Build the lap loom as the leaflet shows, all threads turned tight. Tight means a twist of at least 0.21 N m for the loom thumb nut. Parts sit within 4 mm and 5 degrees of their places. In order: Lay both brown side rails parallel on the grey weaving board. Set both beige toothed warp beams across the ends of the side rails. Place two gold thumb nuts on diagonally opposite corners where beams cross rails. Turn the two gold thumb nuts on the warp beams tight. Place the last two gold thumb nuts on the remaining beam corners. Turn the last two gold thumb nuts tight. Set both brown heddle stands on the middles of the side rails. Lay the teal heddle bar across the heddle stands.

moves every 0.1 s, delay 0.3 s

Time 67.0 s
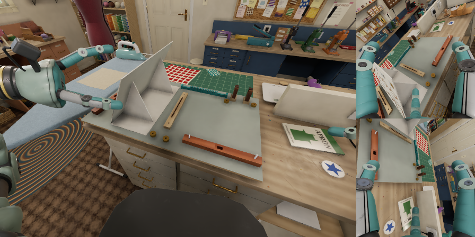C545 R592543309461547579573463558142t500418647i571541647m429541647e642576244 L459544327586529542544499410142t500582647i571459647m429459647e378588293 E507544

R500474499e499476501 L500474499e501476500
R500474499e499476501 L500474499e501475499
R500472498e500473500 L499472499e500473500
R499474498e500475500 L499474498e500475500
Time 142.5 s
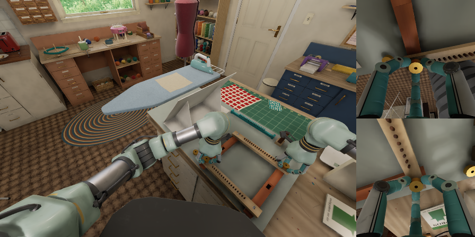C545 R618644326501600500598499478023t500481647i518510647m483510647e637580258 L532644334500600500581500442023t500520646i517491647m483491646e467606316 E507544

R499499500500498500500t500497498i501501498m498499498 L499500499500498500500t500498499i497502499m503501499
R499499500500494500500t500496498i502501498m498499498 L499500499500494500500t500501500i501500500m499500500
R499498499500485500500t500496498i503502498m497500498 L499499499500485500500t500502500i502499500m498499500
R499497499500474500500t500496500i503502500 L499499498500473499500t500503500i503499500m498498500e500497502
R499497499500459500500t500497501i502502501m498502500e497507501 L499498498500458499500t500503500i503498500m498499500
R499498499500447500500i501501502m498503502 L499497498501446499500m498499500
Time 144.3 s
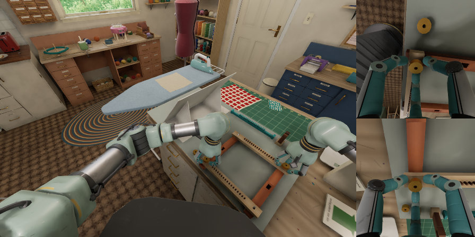C545 R618644326500600500465500594035t500474646i522513647m478513646e634587257 L532644333500600500504500600034t500525647i522487647m478488647e462594324 E507544

R498498499500435500500 L499498499499435500500
R499498499500435500500 L499498499500436499500e501491504
R499498499500435500500 L499498499500436499500
R499498499500435500500 L499498499500436499500
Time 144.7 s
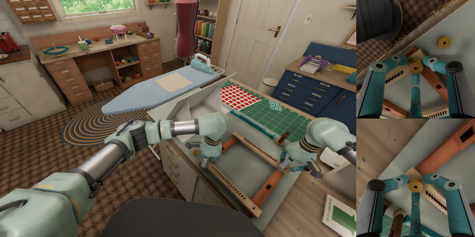C545 R618644326500600500409500541035t500474646i522513647m478513646e633590257 L532644334500600500431500573034t500525647i522487647m478488647e462590326 E507544

R498498498500435500500e493512503 L498498499500435500500
R499498498500436499500 L498498499500435500500
R499498499500436500500 L498499499500435500500
R499499499500436500500 L499499499500435499500e502490503
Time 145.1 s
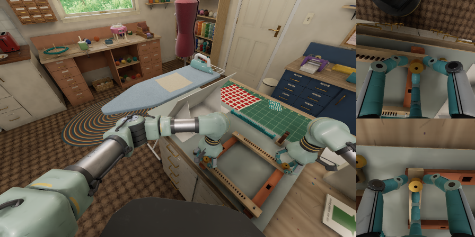C545 R618644326500600500407500463035t500474646i522513647m478513646e632592257 L532644333500600500400500502034t500525647i522487647m478488647e461585328 E507544

R499498499500435500500 L499499499500435499500
R499498499500435500500e491514503 L499498499500436499500
R498498499500435500500 L499498499500436499500
R498499499500435500500 L499498499500435499500
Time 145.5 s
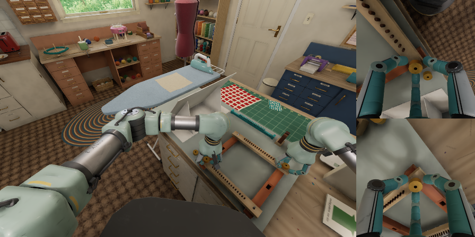C545 R618644326500600499461499408035t500474646i522513647m478513646e630596257 L532644334500600501429500430034t500525647i522487647m478488647e461581329 E507544

R499498499500435500500e489515504 L499499499500435499500e503490502
R499498499500439500500 L499498499500439500500
R499498499500458500500 L499499498499458500500
R499499499500479500500 L499498499500479500500
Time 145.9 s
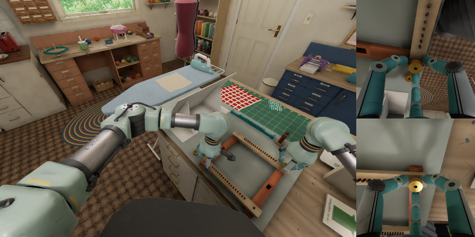C545 R618644326500600499539499408035t500474646i522513647m478513646e627600258 L532644334500600501500501400034t500525647i522487647m478488647e462576331 E507544

hold
hold
hold
R498498499500502499500t500504500i496498500m503498500 L498499498500502499500t500495500i496502500m504502500
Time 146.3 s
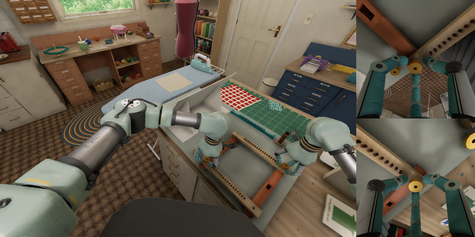C545 R618644326500600499577500436035t500474646i522513647m478513646e626603258 L532644334500600500546500411034t500525647i522487647m478488647e462574331 E507544

R497498499500506499500m504498500 L497499498500506500500t500494500i496503500m505502500
R498498499501515500500t500504500i495497500 L497499499500515500500i496503500
R498498499501526500500i499499500m501499500 L498499499500526500500t500498499i498502499m503501499
R499498498501541500500t500503499i495497498m504498499 L499499499500541500500t500495498i494504497m506503497
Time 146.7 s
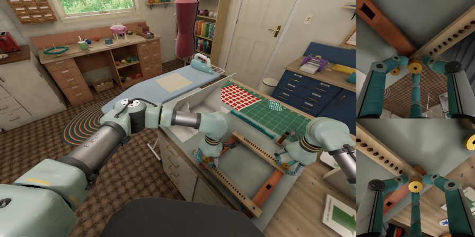C545 R618645326500600499575499434030t500477646i520511647m480512646e626602258 L532644333500600500544500410029t500522647i520488647m481489647e462574331 E507544

R499498498500554500500t500506498i491496496m508495497e505491502 L498498499500553500500t500494497i493504496m507504496e500514496
R499498498500562500500t500507497i488494494m510494495 L498498499500561500500i493505497m507504497
R498498499500564500500t500505498i491496496m506496497 L498498499500564500500
R498497499500564500500t500503499i493498497m504497498e505491502 L499498499501565500500
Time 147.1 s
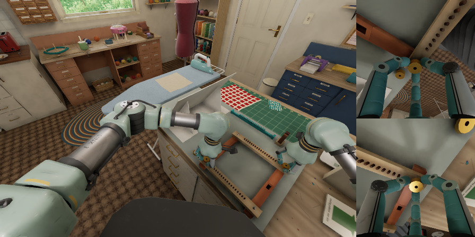C545 R618645326500600500540500409024t500480646i518509646m483510646e628600257 L531644333500600500502500400024t500519646i518489646m483490646e461576331 E507544

R498497499500564500500t500503498 L499498498501565500500t500495498m507503497
R499497499500565500500 L499498498500565500500i493505497m508503497e502515495
R499498499500565500500t500504498 L499498498500565501500t500494498
R499498499501565499500 L499498499500565501500i492506496m509504496
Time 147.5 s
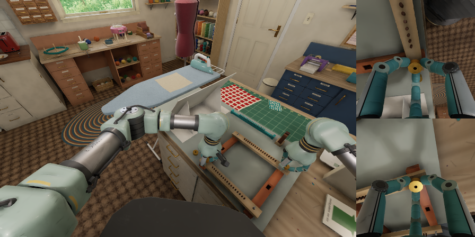C545 R618644326500600499464500407023t500480646i518509646m484510646e630596257 L531644333500600500430500428023t500519646i517489646m483491646e461581329 E507544

R499497499501565499500e503493502 L499498499501564500500t500493497i492507496m510504496e503514494
R499497498500565500500 L498498499500564500500
R499497499500565500500 L498498499500564500500
R499498499500564500500 L498498499500565500500e504513494
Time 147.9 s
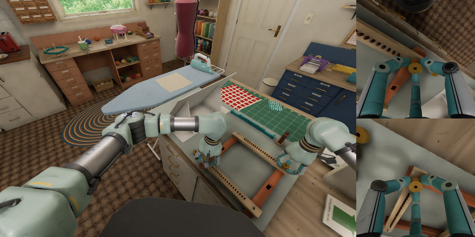C545 R618644326501600500408500461023t500480645i518509646m484510646e632592257 L531644333500600500400500500023t500519646i517490646m483491646e461586328 E507544

R498498499500564500500 L499498499501565500500
R498498499500565500500e501496502 L499498498501565500500
R498497498500565500500 L499498498501565500500
R498497499500565500500 L499498498500565500500e505513492
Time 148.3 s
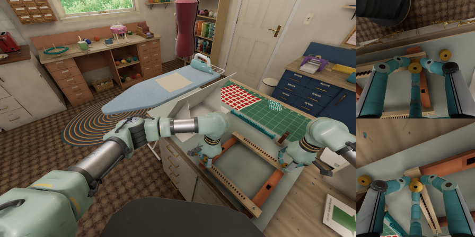C545 R618644326500600500408500538023t500480645i518509646m484510646e633589257 L531644333500600500430500571023t500518646i518490646m483491646e461590326 E507544

R499497499501565500500m504496497 L499498499500565500500
R499498499500565499500t500505498i492497497m506495497 L498498499500564500500
R499498499500564499500t500504499i494498498m504496498 L498498499501564500500e506513492
R499497499500564500500 L498498499501565500500
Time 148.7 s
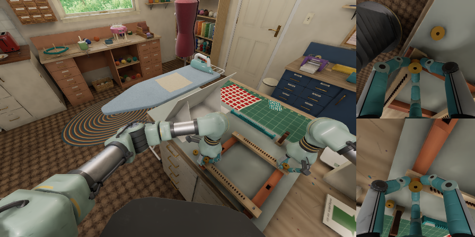C545 R617645326500600500463500593023t500480645i518509646m483510646e634586257 L531645333500600500502500600023t500519646i518490646m484491646e462595323 E507544

R499497499501565500500 L499498498501565500500
R499497499501565500500e500498502 L499498499501565500500e507511492
R499498499500565500500 L499498499500564500500
R499498499500565500500 L499498499500565500500e508513490
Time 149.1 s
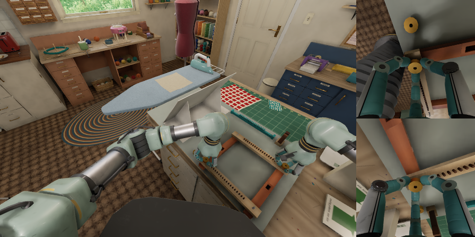C545 R618644326500600500540500592023t500480646i518509646m483509646e636583257 L531644333500600500573500569023t500519646i518490646m484491646e463599321 E507544

R499498499500565500500 L499497499500565500500
R499497499500565499500 L499498498501565500500e509513489
R499497499500561499500 L498498499501561500500
R498497499500542500500 L498498499501542500500
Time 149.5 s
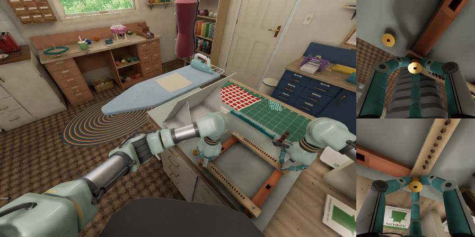C545 R618645326500600499594500535023t500480646i518509646m483509646e636582258 L531644333500600500600500496023t500519646i518490646m484491646e465603318 E507544

R499498499501521500500 L499498499500521500500
hold
L499498498500501500500
R498497499500500500500
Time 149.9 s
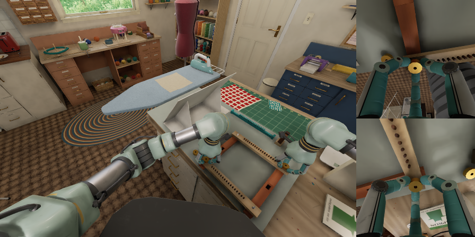C545 R618645326500600499598500480023t500480646i518509646m483509646e636580258 L531644334500600500582500443022t500519646i518490646m484491646e466606316 E507544

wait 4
L498497499
Rt500504498i495497497 L498496499
hold
L498497498
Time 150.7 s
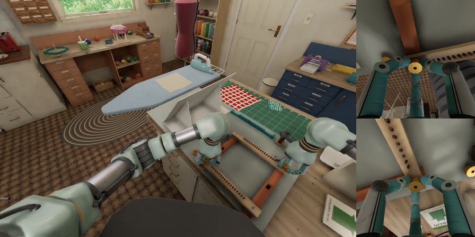C545 R617644326500600500598500479023t500480646i518509646m483509646e636580258 L531645333500600500582500443023t500519646i518490646m484491646e466606316 E507544

hold
hold
hold
R498497498500498500500t500502499i497498499m503498499 L499498499500498500500t500497499i495503498m504502498
R498497498500494500500t500499500i499500500m500499500 L499498499500494500500t500501500i499500500m500501500
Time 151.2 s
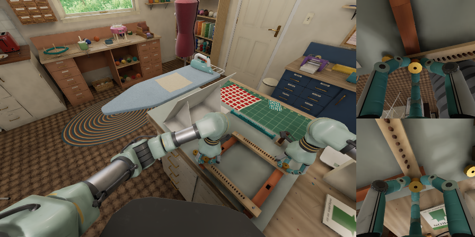C545 R617644326500600500598500479023t500480646i518509646m483509646e636580258 L531644333500600500582500443023t500519646i518490646m484491646e466606316 E507544

R498497498500485500500t500498500i501501500m499501500 L499497499500485500500t500502500i501499500m499499500e503499500
R499497499500475500500t500497500i502501500m497501500 L499497499500474500500t500503500i503499500m498499500
R498498499500459500500i502501500m498502500 L499497499500459500500t500503500i504498500m497498500
R499498499500446500500 L498498499500447500500t500503500
R499499498500438500500t500499500i502501500m498501500 L498498499500439499500i501499500m497499500e497490508
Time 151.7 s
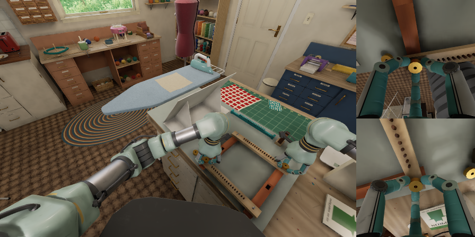C545 R617644326500600500599500490026t500479646i519510646m482510646e636580258 L531644333500600500588500452026t500521646i519490647m482490647e466605316 E507544

R499498499500436500500t500499500m498501500 L498499499500436499500t500502500i500499500m498499500
R499499498500436500500t500498501i501501500m498501500e496510501 L499499499500435499500
R499498499500436500500i501501500 L499498499500435500500
R499499498500435500500 L499498499500435500500t500501500e499488507
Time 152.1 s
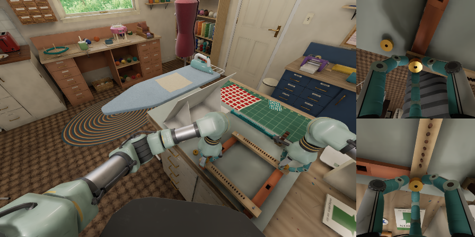C545 R617644326500600500585500552031t500477646i521511646m480511646e636582258 L531644334500600500599500514032t500524646i522488647m480488646e464601320 E507544

R499498499500435500500 L499498499500435500500m499500500
R498498499500435500500i500501500 L499499499500435500500
R498498500500435500500 L499498500500436500500e499489506
R498498499500435500500 L498498499500436499500
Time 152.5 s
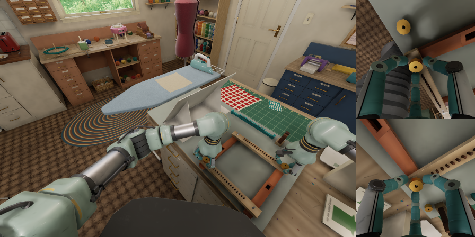C545 R617644326500600500523500597034t500475647i522512646m478512646e635585257 L531644333500600500559500581034t500525647i522487647m479488647e463597322 E507544

R499499499500435500500e495511502 L498499499500435499500
R499498499500436500500 L499498499500435499500
R499498499500436500500 L499499499500435500500
R499498499500436500500 L499498499500436500500e501489504
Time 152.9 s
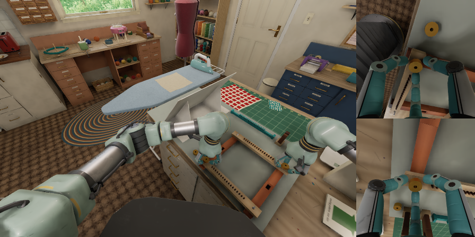C545 R617644326500600499446500584034t500475647i522513646m478512646e634587257 L531644333500600500484500599035t500526647i522487647m478488647e461592325 E507544

R499498499500435500500e494511502 L499498499500435500500
R499499499500435500500 L499498499500435499500
R499499498500435500500 L498499499500435499500
R499499499500435500500e493512502 L498499499500436499500
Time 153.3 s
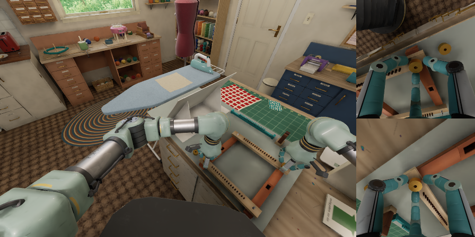C545 R617644326500600500402500521034t500475647i522513646m478512646e633590257 L531644334500600501418499557035t500526647i522487647m478488647e461588327 E507544

R499498499500435500500 L499499498499436499500
R498498499500435500500 L499498499499436499500e502490503
R499498499500436500500 L499498499500435499500
R499498499500436500500e492514503 L499498499500435500500
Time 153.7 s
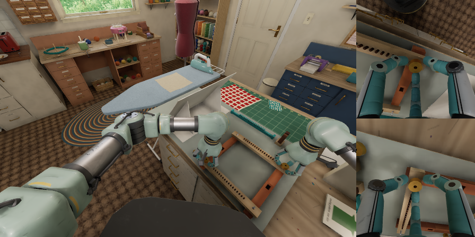C545 R617644326500600499417500445034t500475647i522513646m478512646e631593257 L531644334500600501402500481035t500526647i522487647m478488647e461583329 E507544

R499498499501435500500 L499498499500435500500
R498499499500435500500 L499499498499435500500
R499498499500435500500e491513504 L498498499500435499500e502489502
R499498499500436500500 L499498499500436499500
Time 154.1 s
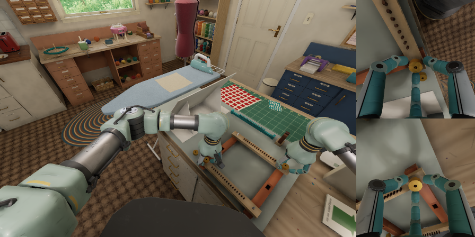C545 R618644326500600499481499402034t500475647i522513646m478512646e629597257 L531644333500600500445500417035t500526647i522487647m478488647e461579330 E507544

R499498499500439500500 L499499499500439499500
R499498499500457500500 L499499499500458500500
L499498499500478500500
hold
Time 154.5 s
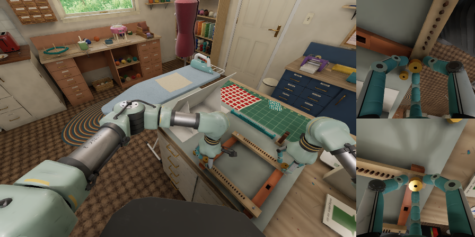C545 R617644326500600499557500418034t500475647i522513646m478512646e627601258 L531644333500600500521500402035t500526647i522487647m478488647e461574331 E507544

hold
hold
hold
hold
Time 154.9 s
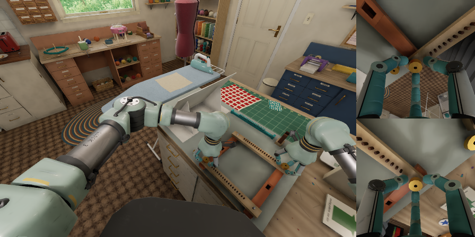C545 R617644326500600499578500437034t500475647i522513646m478512646e626602258 L531644333500600500548500412035t500526647i522487647m478488647e462572332 E507544

L499499499
L499500499
hold
R499499499
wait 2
R499498499
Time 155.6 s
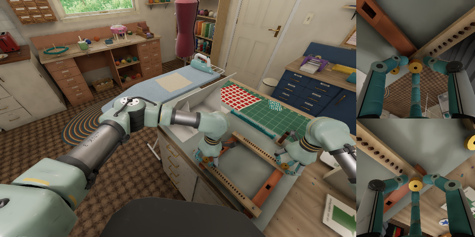C545 R617644326500600499577500437034t500475647i522513646m478512646e626602258 L531644334500600500547500412035t500526647i522487647m478488647e462573332 E507544

R499498499501501500500t500505500i496498500m504498500 L498498499500502500500t500495500i495503500m504502500
R498498499501503500500 L498498499500504500500
R498498499500510499500t500505500i496498500e497503503 L499498499500510500500t500495500m504502500
R498498499500519499500t500502499i498499499 L499499499500519500500t500498499i497502499m503501499
R498498499500533500500t500505498i495497498m505497498 L499499499500533500500t500496498i494504497m506503497
R499498499500548500500t500508497i491495496m509495496 L498499499500548500500t500494498i492505496m508504497e500513497
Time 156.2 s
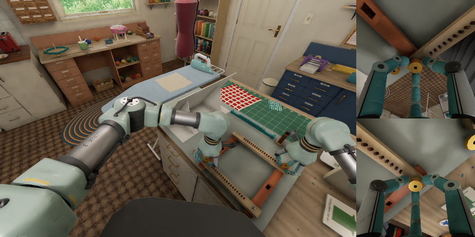C545 R617644326500600500576500435027t500479647i519511646m481511646e626602258 L531644334500600500545500411027t500521647i518489647m481489647e462573332 E507544

R499498499500558500500t500505498i492496497m507496497 L499499499500558500500
R499498499500563500500t500505498e505490502 L499498498501563500500
R499498498501565500500 L499498499501564500500t500495498m507503497
R499498498501565500500i492497497 L498499499501565500500e501516495
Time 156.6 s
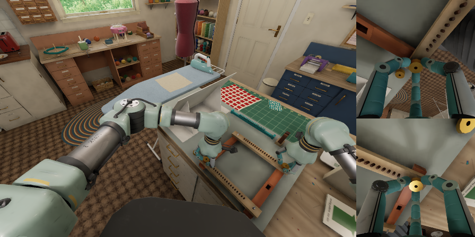C545 R617644326500600499532499405023t500481646i518510646m483510646e628599258 L531644333500600500493500400023t500520646i516490646m482490646e461576331 E507544

R499498499500565499500 L498499499500565500500m508504496
R498498499500564500500 L498499499500565500500t500494497i493505496
R498498499500565500500e503493504 L499498499500565500500i492506496m509504496e502515495
R498497499500565500500 L499498499500565500500t500493497i491507495m510505495
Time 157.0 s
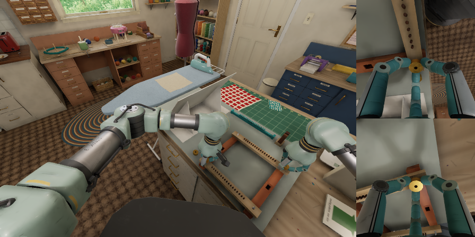C545 R617644326500600500464500407023t500481646i518509646m483510646e630595257 L531644333500600500431500428023t500519646i516490646m482490646e461581329 E507544

R498498499500565500500 L499498498500565500500
R498497499500565500500 L499498498501565500500m510505496
R499498499501565500500e502494502 L499498498501565500500e504513493
R499498499501565500500 L499498498501565500500
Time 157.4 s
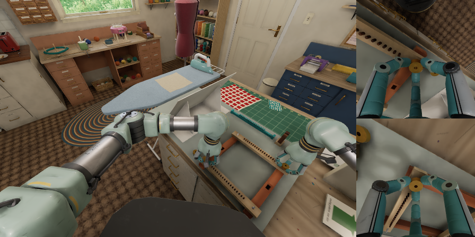C545 R617644326500600499405500469023t500481646i518509646m483510646e632591257 L531644334500600500400500509023t500520646i516490646m483491646e461585328 E507544

R499498499500564500500i492498497m505496497 L499498499500564501500
R499497499500564500500 L499498499500564501500e505513493
R499497499500565500500 L499498499500565500500
R499497499500565500500 L499499499500565500500
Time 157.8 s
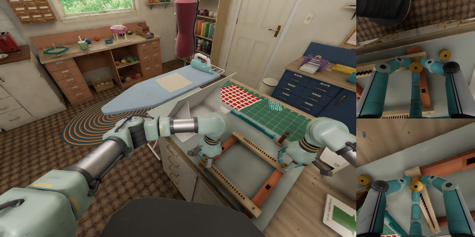C545 R617644326500600500407500538023t500481646i518510646m483510646e634589257 L531644333500600500429500571023t500520646i516491646m483491646e461590326 E507544

R498498499500565500500e501496503 L499498499501565500500
R499498499500565500500t500506498i491497496m507495497 L499498499501564500500
R499498499500565499500t500505498i492498497m506496497 L499498499500565500500e505514491
R499497499500565499500 L498498499500565500500
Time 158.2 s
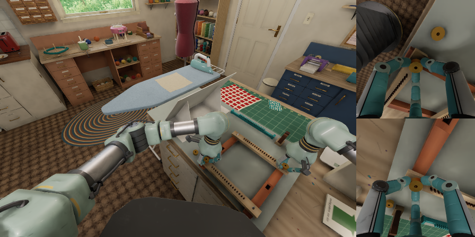C545 R617644326500600499462500592023t500481646i517510646m483510646e635585257 L531644333500600500501500600023t500520646i516491646m483491646e462594324 E507544

R499497499500565499500 L498498499500565500500
R499498499501565500500i492497497m507496497 L498498499501564500500e506512491
R499498499501564500500 L499498499501565500500
R499498498501564500500e500498502 L499498498500565500500
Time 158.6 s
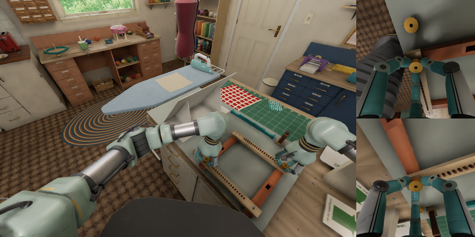C545 R617644326500600499540501592023t500481646i517510646m482509646e636583258 L531644334500600500572500569023t500520646i516491646m483491646e463599321 E507544

R499497498500565500500 L499498498500565500500
R499497499500565500500 L499498498500564500500e509513489
R498497499500553500500 L498498499501553500500
R498498499500532500500 L498498499500532500500
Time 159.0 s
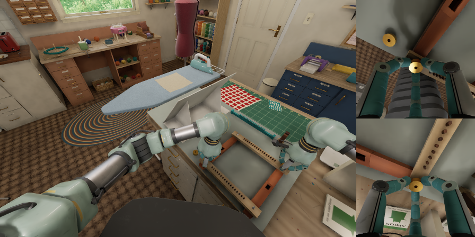C545 R617645326500600500593500536023t500481646i517511646m482510646e636582258 L531644334500600500600500497023t500520646i516491646m483491646e465603318 E507544

hold
hold
hold
R499497499500497499500t500503499i495497498m506498498 L499498498501497500500t500494498i493504497m507504497
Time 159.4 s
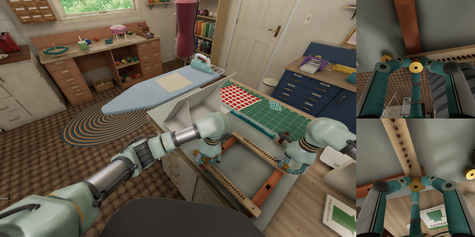C545 R617645326500600500598500480023t500481646i517511646m482510646e636580258 L531644334500600500582500443023t500520646i516491646m483491646e466606316 E507544

R499497499500494499500t500501499i498499499m502499499 L499498498501494500500t500498499i498502499m502501499
R499497498500485500500t500499500i501500500m499500500 L499498498500485500500t500501500i501500500m499500500
R499497498500474500500t500498500i502501500m498501500 L499498498500475500500t500502500i502499500m498499500
R499498498500459500500t500497500i503501500m497502500 L499498498500459500500t500504500i502498500m497499500e499493505
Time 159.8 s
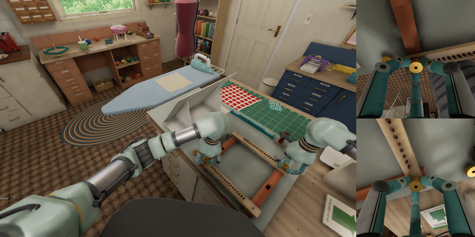C545 R617644326500600499598500481023t500481646i517511646m482510646e636580258 L531644334500600500583500444023t500520646i517491646m483490646e466605316 E507544

R499498499500446500500t500497500i503501500 L499498498500446499500m497499500
R499499499500439500500m499501500 L498498498500438499500t500502500
R499499499500436500500t500498500m499501500e496510501 L498498499500436499500i500499499e497489508
R499499498500435500500t500498500i501500500 L498498499500435500500i501499500
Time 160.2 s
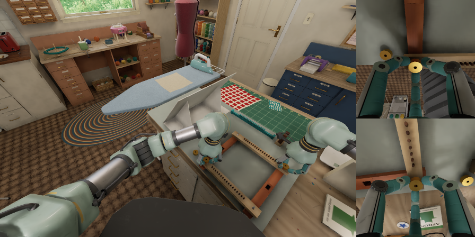C545 R617644326500600500599500516029t500478646i519512646m480511646e636581258 L531644333500600500597500476029t500523646i520490647m481489646e465603318 E507544

R498498499500435500500i501500500m499501500 L499498499500435500500t500501500m499499500
R499498499500435500500 L499498499500435500500i502499500e499489507
R498498499500435500500 L499499499500435499500i501499500
R499499499500435500500 L499499499500435499500i501499500
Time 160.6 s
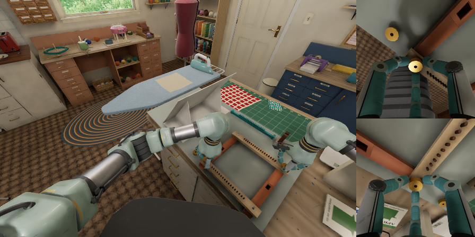C545 R617644326500600500558500581033t500476646i521513646m479512646e636583257 L531644333500600500585500552031t500524646i520488646m479489646e463598321 E507544

R499498499500435500500 L499498500500435500500
R499498499500436500500e495510502 L499498499500436500500e501488506
R499498499500436500500 L499498499500436500500
R499498499500435500500 L499499498500435499500
